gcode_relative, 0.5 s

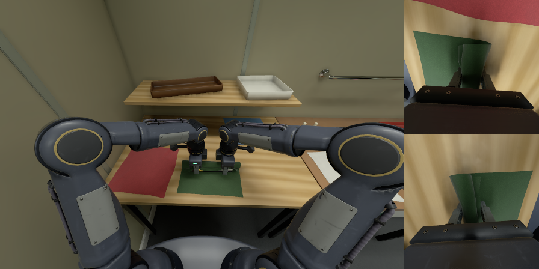R 415 -103 15, 0 0 -100, -100 3 0, 39. L 419 24 14, 0 0 -100, 100 -3 0, 39. Base. Head 0 42. Camera 56 0 549, 74 0 -67, 0 -100 0

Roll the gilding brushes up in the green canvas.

T1 G91 G1 X0.8 Y-0.7 Z0.6 A0.0 B0.0 C0.0 S36.2
T2 G91 G1 X0.1 Y-0.5 Z-0.7 A0.0 B-0.2 C0.3 S35.9
